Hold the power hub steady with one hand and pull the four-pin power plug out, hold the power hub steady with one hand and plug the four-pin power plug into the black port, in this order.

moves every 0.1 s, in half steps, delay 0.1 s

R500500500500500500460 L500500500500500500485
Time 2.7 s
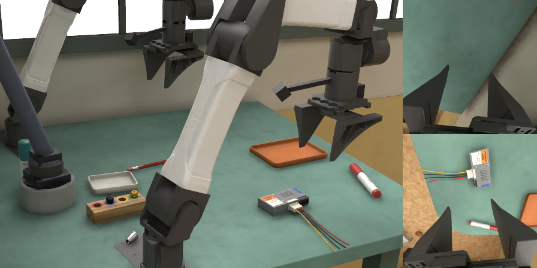C522 R557605494500600501439500580075 L476605595500600500440500580075

R500500500500496502460 L504500492502500500500
R498500500502490502466 L509500479506502500500
R496500502504480506500 L522500455512502497500
R496502500505468510500 L536502424518502495500
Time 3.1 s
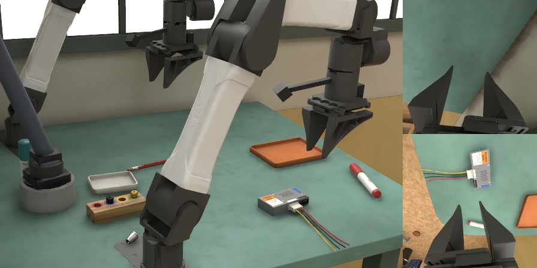C522 R556605494498600502435498576034 L478605591501600503440498580060

R494502500509456514500 L551502399524504491500
R494502498511450513500 L562502384525504489500
R492500500513448513500 L567502374525504485500
R492500500515450511500 L567502368525504483500
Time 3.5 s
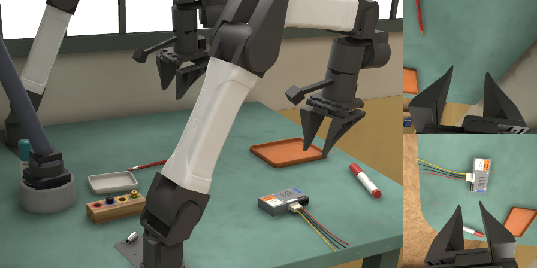C522 R555605494489599506416488552034 L489605571508598518442490581060

R492502500517450509500 L567504366523502481500
R490506501519450509500 L569506368521502479500
R490506501519450509500 L571510364519502475500
R490508499520452507500 L568514356517504473500
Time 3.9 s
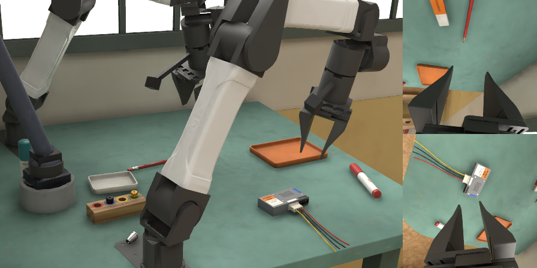C522 R554606494480597512405478521034 L502606545523592531441487580060

R490512499520452507500 L568520350512504471500
R488518499521452509500 L568524352510504469500
R490524499523452509500 L568530356506502468500
R490528499523454509500 L569532360504502468500
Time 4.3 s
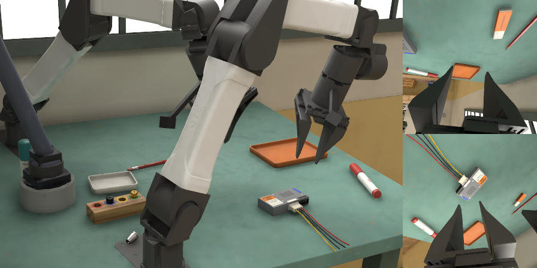C522 R552609494470594517405472487034 L516610517541583537441494581060

R492534500525456509500 L565536372502504466500
R492538500524458507500 L554542389500506466500
R494540502524464505500 L541542412498504470500
R496540502520470503500 L533536436497502478500
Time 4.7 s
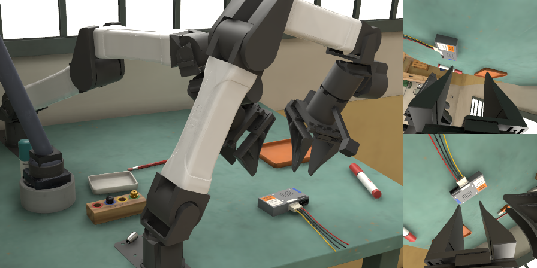C522 R550616493461589522414472458034 L526617496559572535443507582060

R498528502514480501500 L520522463497502488500
R498516502 L509510483498500494500
R498506502504496500500
R500502500
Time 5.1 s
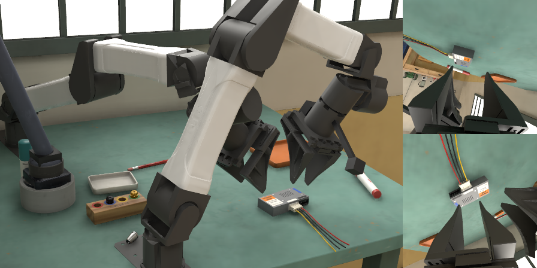C522 R550620494458588523418475449034 L529620491564570533444511582060

hold
hold
L510500499
L520506497496500496500
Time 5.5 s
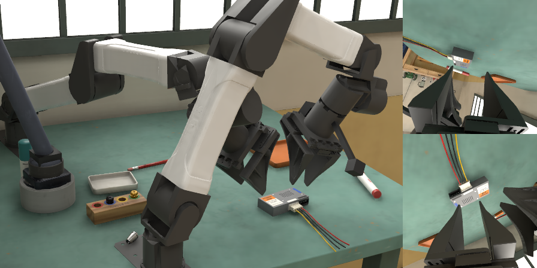C522 R550620494458588523418475449034 L529620491564570534444511582060

L528514494494500494500
L534522498492500492500
L534526502491500490500
L530528506489500491500
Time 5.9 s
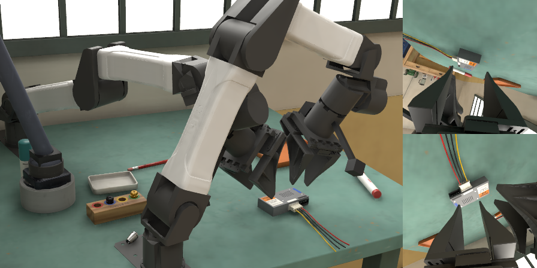C522 R550620494458588523418475449034 L536625491567568530445518581060

L520526507492502492500
L512516507
L508510506498500498500
hold
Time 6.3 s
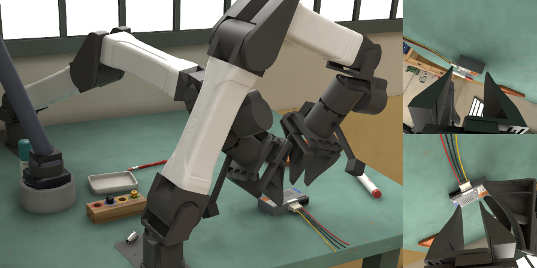C522 R550620494458588523418475449034 L538628492569567528446522581060

hold
L500500498500500500494
R504502500502502500500 L500502500
R506508498502506500500 L502504502502500500500
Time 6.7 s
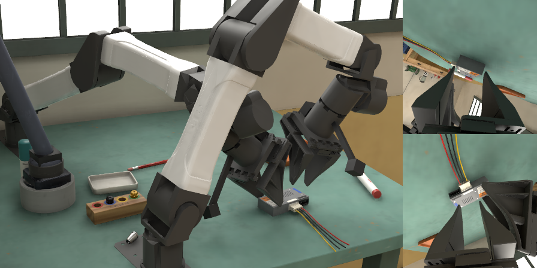C522 R550620493458588524418475449034 L538628492569567528446523581054

R510514493504508500500 L500506502506502500500
R509518489506512498500 L498504506508508502500
R507520488508514498500 L496504508510514505500
R501518490508514500500 L492502508513520509500
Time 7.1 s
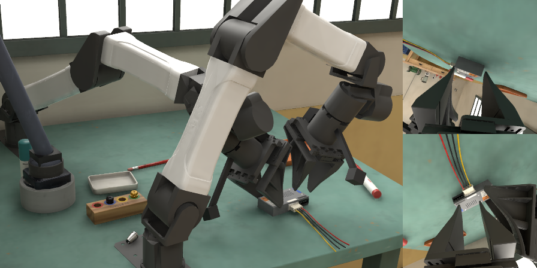C522 R552623491461587530414478455034 L538628493570566527450518585054

R496518492506514500500 L493502510515522509500
R494518494506514500500 L493504514515524509500
R492516496506514500500 L493504514517524509500
R490514497506512500500 L493504514517522509500
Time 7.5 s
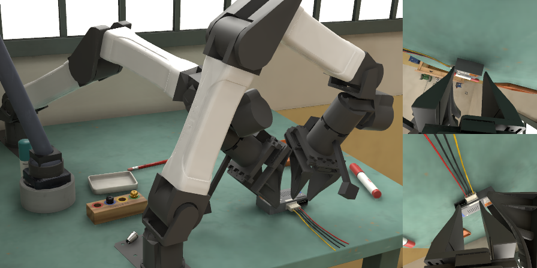C522 R551626490464586536410479461034 L538628494570567523461510592054

R492510498 L493504512514518507500
R494506498 L494504508510512505500
L496502506
hold
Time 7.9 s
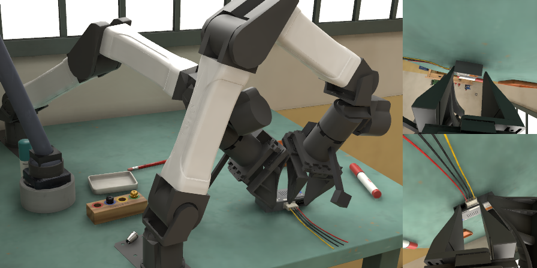C522 R549628490465586538409480463034 L537629496570568521469502595054

hold
L498500502
R498500502500502500497 L498500502500502500460
R496506504 L498500502500502500460
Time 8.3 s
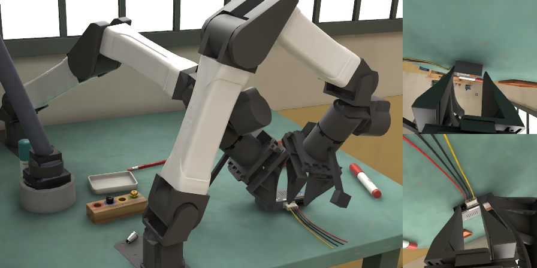C522 R549628490465586538409480463031 L537629496570568521469502595047

R492510504 L498500502500500500460
R492512506502502500500 L498500502500500502490
R492512508500502500500 L500500502500500502490
R494512506500502500500 L500498502502500500490
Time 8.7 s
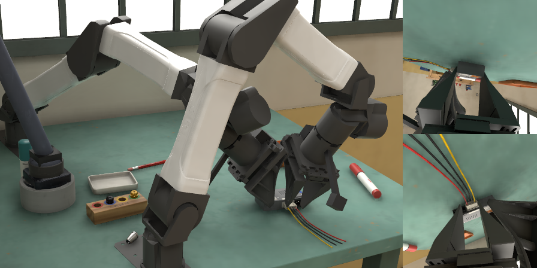C522 R548630491466586538409480464031 L536629496570568521470502595044

R496508506
hold
L500500502500500500500
hold
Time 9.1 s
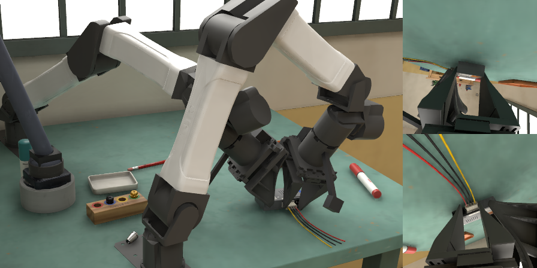C522 R547631492466586538409480464031 L537629496570568521469502595044

L500500500
hold
hold
R496502502
R494504504
R494504504
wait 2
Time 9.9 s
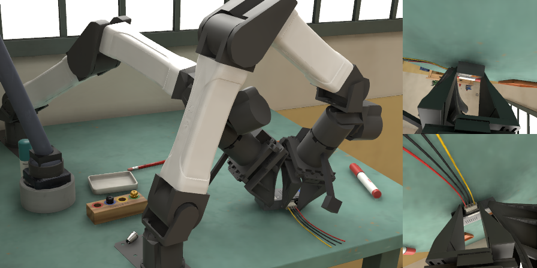C522 R547631492466586538409480465031 L537629496570568521470502595044

R496502502500500500469 L482520503503502512500
L462542506503506522500
L446558509506508532500
L427574512508510542500
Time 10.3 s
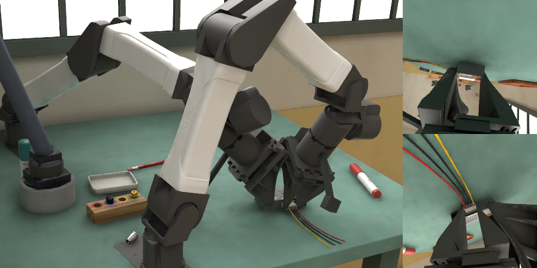C522 R547631492467586538409480465022 L536630496569569521470502595044

R504504492496500498500 L411588517509510552500
R509506479490500497500 L393598526511510559500
R518506457477498491500 L382602546520506565500
R525504437467494486500 L378596575532502568500
R531504414455480482500 L386570610549496561500
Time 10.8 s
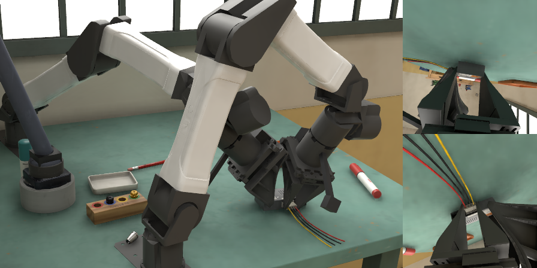C522 R547631490467587536408480465022 L535632496568570521470500595044

R535504400449472481500 L396548644565488557500
R537506400451500477500 L396544646567488556500
R535510404455526474500 L394546644
R531508404451504479500 L390546642
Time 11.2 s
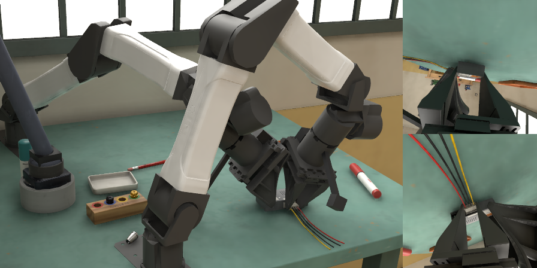C522 R548631489469588537407481468022 L537631498568569523468500595044

R531508406447468483500
R533508408449486481500
R533508410455520476500 L387550640
R529508412455504480500 L381560631561494563500
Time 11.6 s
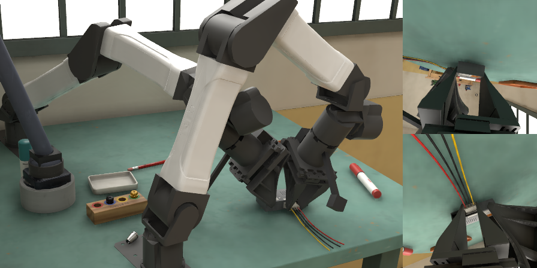C522 R548631489468588535408481465022 L537631498568569523468500595044

R526506416453470487500 L374570619556496567500
R524506427459484486500 L367582601546500572500
R521506437467518484500 L364594581536504572500
R513506449475518487500 L373594557526506569500
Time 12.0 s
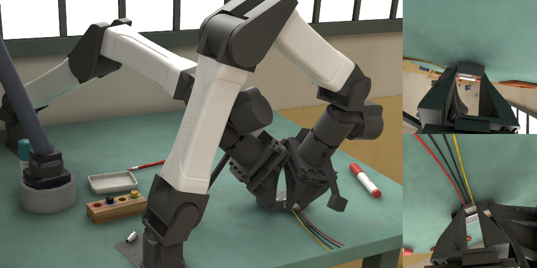C522 R548631489468588534409481464022 L536632497568570522469500595044

R508508464482498493500 L382594538517508563500
R508508468482488495500 L384592538
L384592540
hold
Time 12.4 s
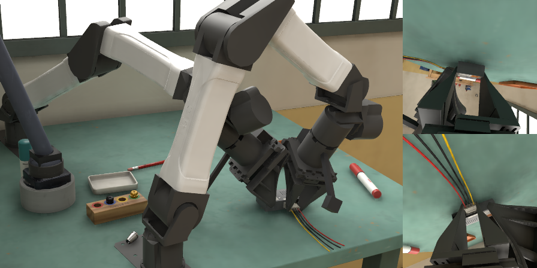C522 R548631489469588536408481467022 L536632496568570520470502595044

L386592540517506561500
hold
hold
R517504445475480491500 L379592559526506567500
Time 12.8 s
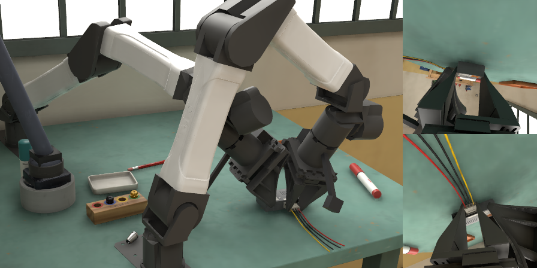C522 R548631489469588536408481466022 L536632496568570520470502595044

R522504431471472492500 L374592571530504568500
R523504437475498489500 L377590565526504567500
R510504469490530493500 L384590548519504563500
R500502498500524498500 L390590534513508561500
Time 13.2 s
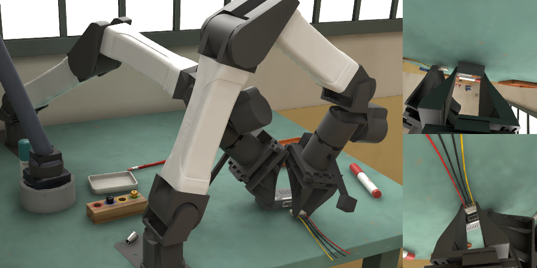C522 R551632482470591528409481464022 L535632497568571521470500595044

R496500508504500502500 L393588526511508557500
R496500508504490504500 L393588524509510558500
R498500504
hold
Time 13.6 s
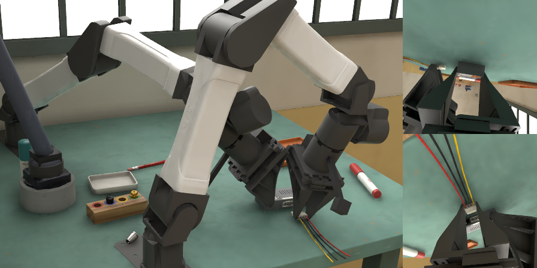C522 R550632483471591530408481467022 L535632496568570520470501595044

hold
R506498504 L397588522511508557500
R515498509502502502500 L401584519511508555500
R519498517504504504500 L405580519509510554500
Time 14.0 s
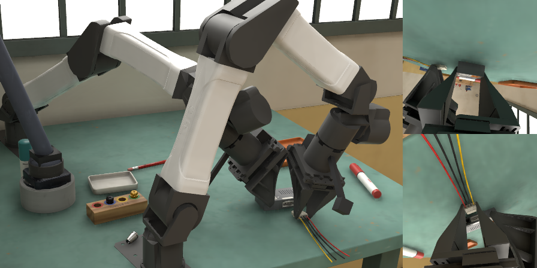C522 R552632484470590531407481467022 L535632496568571521470501595044

R519498523506506504500 L409576517509510550500
R515496523508508504500
R511496521508510504500
R505498520508510506500 L409578521509510552500
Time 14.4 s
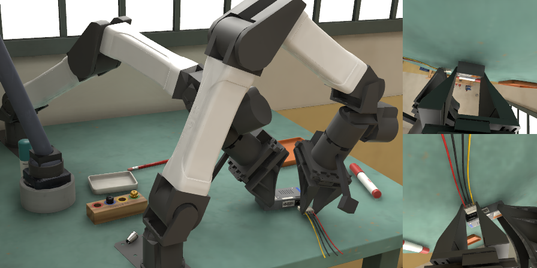C522 R555631488470588536406481470022 L535631496568570520470501595044

R501498518506508504500
R497500514
R499500510502502502500
hold
